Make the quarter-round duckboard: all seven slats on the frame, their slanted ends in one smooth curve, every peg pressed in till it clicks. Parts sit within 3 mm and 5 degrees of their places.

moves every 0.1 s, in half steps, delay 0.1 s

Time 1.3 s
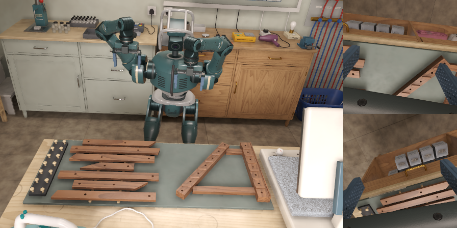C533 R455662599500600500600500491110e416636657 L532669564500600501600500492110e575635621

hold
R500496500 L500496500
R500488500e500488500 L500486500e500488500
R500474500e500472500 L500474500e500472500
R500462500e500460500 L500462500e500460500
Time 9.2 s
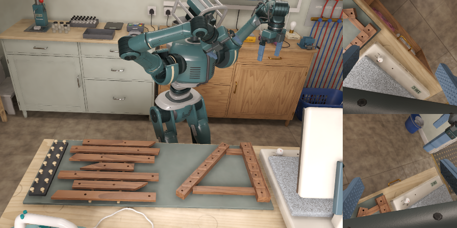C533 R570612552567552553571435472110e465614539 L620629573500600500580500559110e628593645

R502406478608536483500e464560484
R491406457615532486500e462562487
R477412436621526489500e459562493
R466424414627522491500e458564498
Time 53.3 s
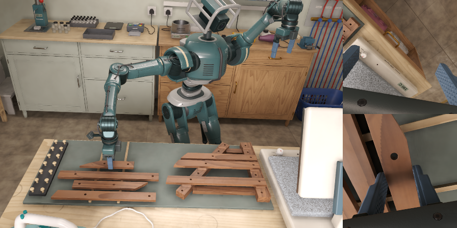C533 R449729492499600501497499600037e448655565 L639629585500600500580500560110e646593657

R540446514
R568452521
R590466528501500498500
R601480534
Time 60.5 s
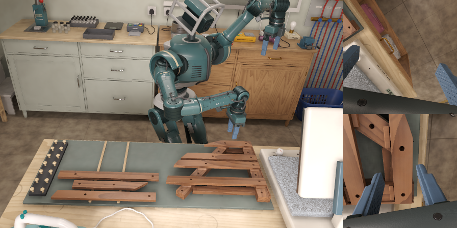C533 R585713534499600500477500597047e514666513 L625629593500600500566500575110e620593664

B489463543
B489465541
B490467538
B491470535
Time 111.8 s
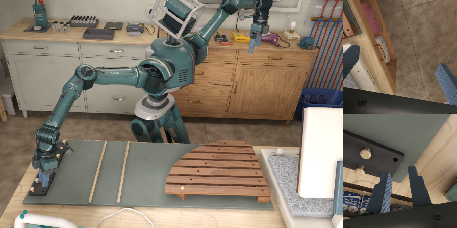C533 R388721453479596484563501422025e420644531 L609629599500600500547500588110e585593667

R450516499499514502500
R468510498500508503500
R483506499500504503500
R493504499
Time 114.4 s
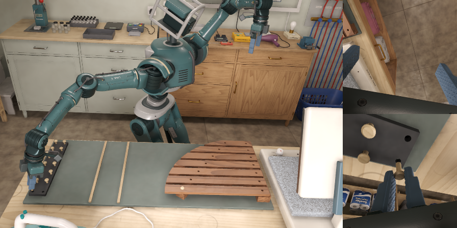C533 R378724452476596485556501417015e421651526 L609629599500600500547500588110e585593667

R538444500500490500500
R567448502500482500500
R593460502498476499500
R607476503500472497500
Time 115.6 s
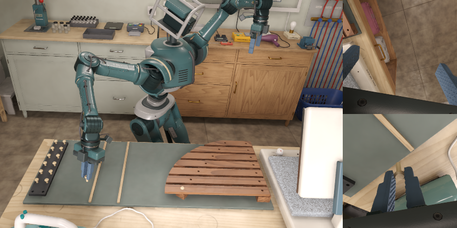C533 R436711454486596476590502456015e422631534 L609629599500600500547500588110e585593667

R613500502500472500500
R613500502501472498500
R612500504501470498500
R612500504500470500500
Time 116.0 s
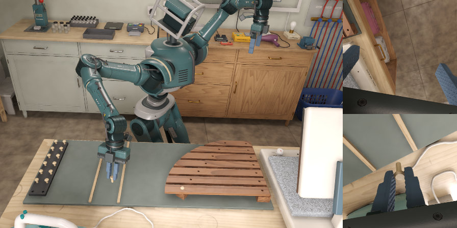C533 R460711454492596474597502476015e425631528 L609629599500600500547500588110e585593667

R613500505500470500500
R613500505498470499500
R613500505500472497500
R612502504501472498500
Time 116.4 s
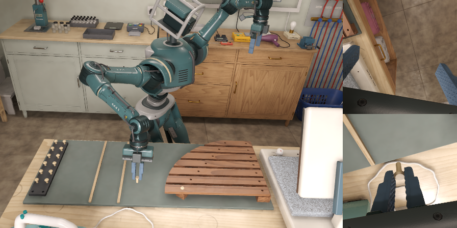C533 R484711455498596473600501498015e431634519 L609629599500600500547500588110e585593667

R613502502500470500500
R614500504500470500500
R613500505500470500500
R613500505500472500500
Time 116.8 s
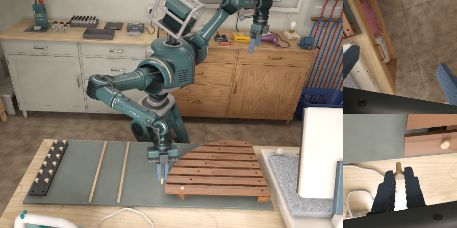C533 R509712456504596474598501519015e439642507 L609629599500600500547500588110e585593667

R613502505500472500500
R613502505500470500500
R613500505498470499500
R613500505498470499500
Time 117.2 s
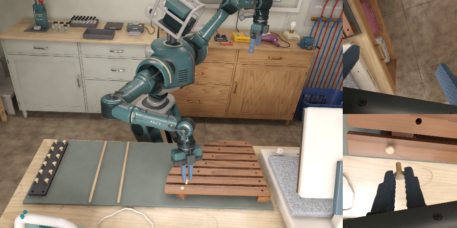C533 R532712457509597476592501540015e454656495 L609629599500600500547500588110e585593667

R613500505498470499500
R613500505500472500500e599546481
R612500507500472500500
R613500505498470499500
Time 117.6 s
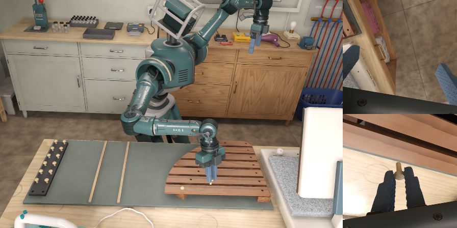C533 R556712458514597479581501558015e474669490 L609629599500600500547500588110e585593667

R612506507498470499500
R612508507498472499500
R612512507498472499500
R610516506498472499500
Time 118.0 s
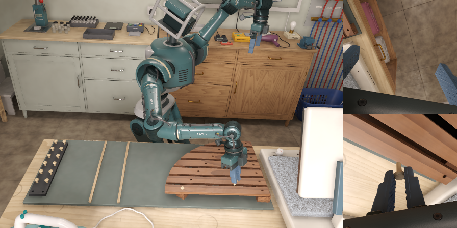C533 R580714460519597482567500574015e496674490 L609629599500600500547500588110e585593667

R606520505500472497500
R590520502500476497500
R570518502498482499500
R547512502500488500500
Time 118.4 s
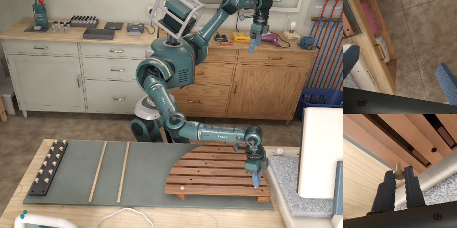C533 R601718461522597487551500586015e518675495 L610629599500600500547500588110e585593667

R530508501500494500500
R516504500
R507502498498498499500
R501502498
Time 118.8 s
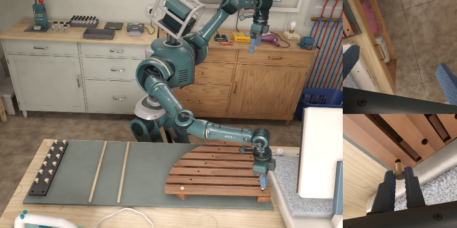C533 R607720461523597488548500588015e526673499 L609629599500600500547500588110e585593667

hold
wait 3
R500502500
R501504498
R501508498
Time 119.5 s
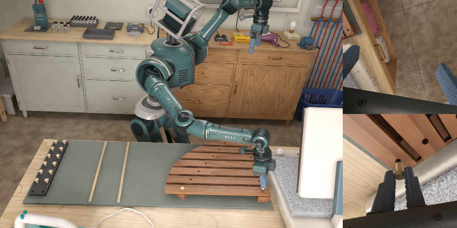C533 R607720461523596487547500588015e526673499 L609629599500600500547500588110e585593667

R500510500
R500512500
R500510500
hold
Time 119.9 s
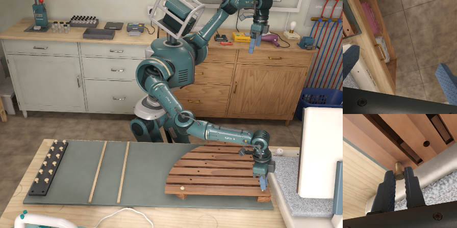C533 R607722461523596488547500588015e527674500 L609629599500600500547500588110e585593667

hold
R500500500
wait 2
R500504500
R500510500
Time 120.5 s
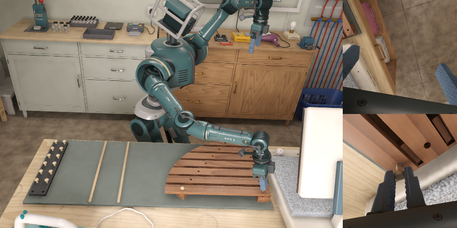C533 R607723461523596487547500588015e526675500 L609629599500600500547500588110e585593667

R500514500
R500514500502500501510
hold
R501504498500500500500
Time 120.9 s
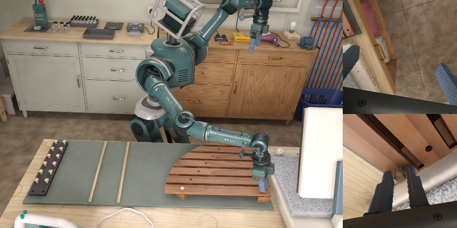C533 R607725461523597488547500588024e527675500 L609629599500600500547500588110e585593667

hold
R500498500
R500484500
R503472502
R513476510
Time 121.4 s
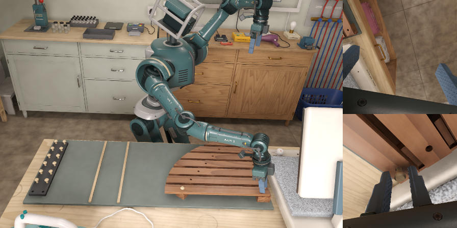C533 R607724461523597488547500588025e527675500 L609629599500600500547500588110e585593667

R522490517
R519504515
R508512506
R500520500
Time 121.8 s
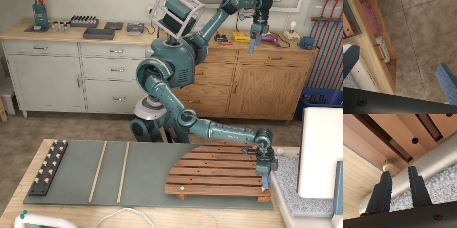C533 R611721463523597488547500588025e530674502 L610629599500600500547500588110e585593667

R500530500
R500538500
R499544502
R500536500
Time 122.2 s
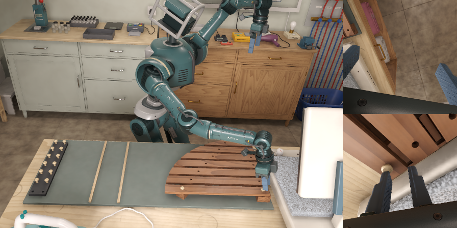C533 R611725463524596487547500588025e530675502 L609629599500600500547500588110e585593667

hold
hold
R499510502e497494495
R494488501504502501500
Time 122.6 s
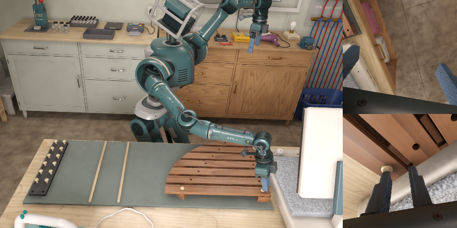C533 R611725463524596486547501588025e530676502 L609629599500600500547500588110e585593667

R469472501504508501500
R439462500503516500500
R409472499503522502500
R394486498503528502500
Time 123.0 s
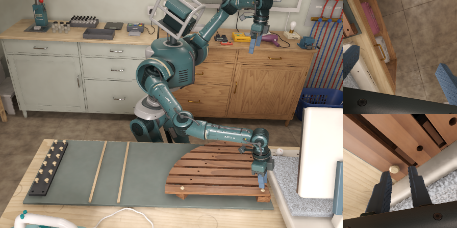C533 R605720464522597486552500585025e522675498 L610629599500600500547500588110e585593667

R386496499503530505500
R385500501503530505500
R384500502505532504500
R382502501505532504500
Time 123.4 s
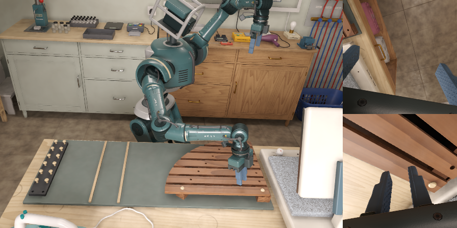C533 R582718463517597484569500573025e501677491 L609629599500600500547500588110e585593667

R383502499505530504500
R383500499505530504500
R383500499505532504500
R383500499503532502500
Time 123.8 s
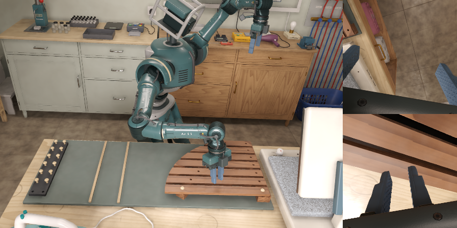C533 R557718463511598483583501555025e478673490 L609629599500600500547500588110e585593667

R385502501504530501500
R385500501506530502500
R385500501506532502500
R385500501504532501500e422420543
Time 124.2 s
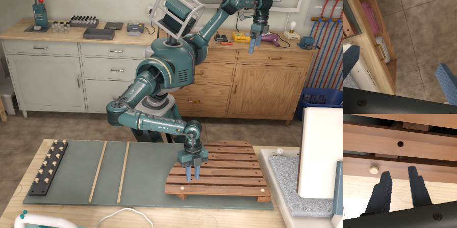C533 R532718463506598484594500535025e457660494 L609629599500600500547500588110e585593667

R385500501504530501500e430424549
R385500501504530501500
R385502501506530502500
R386500502504530501500
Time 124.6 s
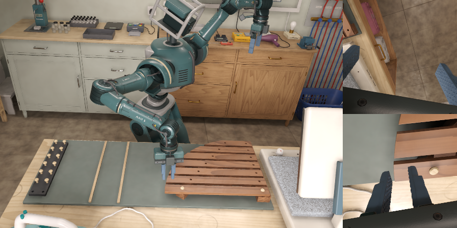C533 R508718464501599485599501513025e442643504 L609629599500600500547500588110e585593667

R386500502504530501500
R388498500504532501500
R388498500504532501500
R388500500504530501500
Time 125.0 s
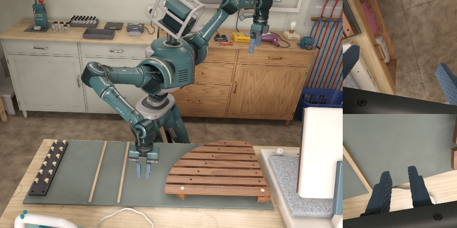C533 R484718464498599489600501490025e433632516 L609629599500600500547500588110e585593667

R386500502506530499500
R388500500504530498500
R386500502503530500500e475498541
R386500502503530500500
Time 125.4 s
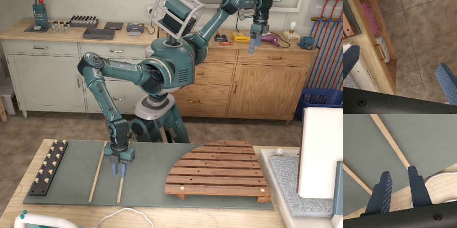C533 R460717464497600492595501468025e428627527 L609629599500600500547500588110e585593667

R388500500504530498500
R388500500504530498500
R388500500503530500500
R388502500503532500500
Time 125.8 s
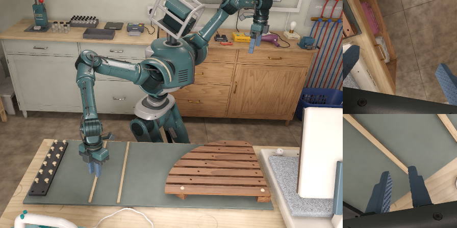C533 R436717465497600496585501448025e423629533 L609629599500600500547500588110e585593667

R389508502504530498500
R390516500504530498500
R390522500503530500500
R395526501503528500500
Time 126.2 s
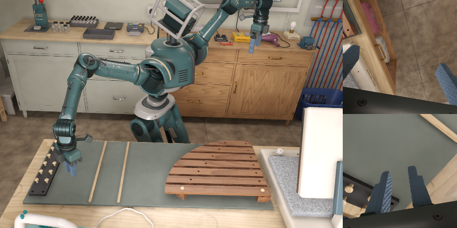C533 R412719465497600499572501430025e421634535 L609629599500600500547500588110e585593667

R410526501501524498500
R430522498501520498500
R452516500500514500500
R470510499500508500500
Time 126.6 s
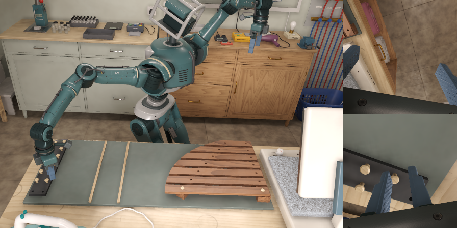C533 R393724465499600500558501418025e420644531 L609629599500600500547500588110e585593667

R484506500
R493504499
hold
hold
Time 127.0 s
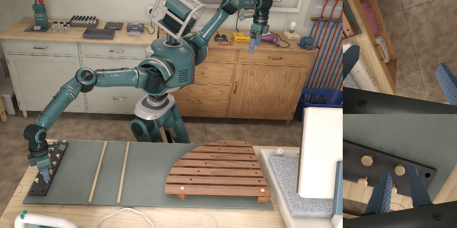C533 R388725465499600500555501416025e420647529 L609629599500600500547500588110e585593667

hold
R500508500
R500516500
R500518500
R500516500
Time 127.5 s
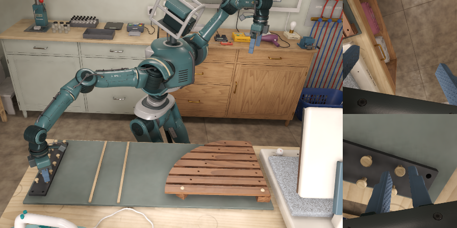C533 R388727465499600501555501416025e420648529 L609629599500600500547500588110e585593667

R500512500
hold
R500502500
R500502500500502500475
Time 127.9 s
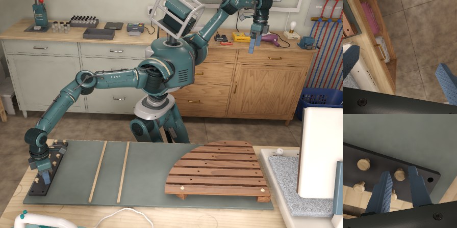C533 R388729465499600500555501416025e420649529 L609629599500600500547500588110e585593667

hold
hold
hold
hold
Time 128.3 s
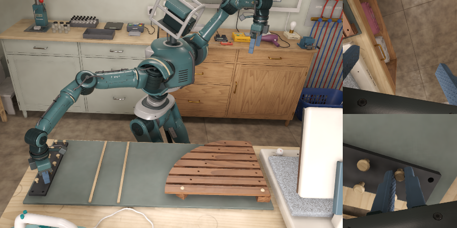C533 R388730465499600500554501416015e420649529 L609629599500600500547500588110e585593667

hold
R500486500
R500474500
R500464500
R503460500500498500500
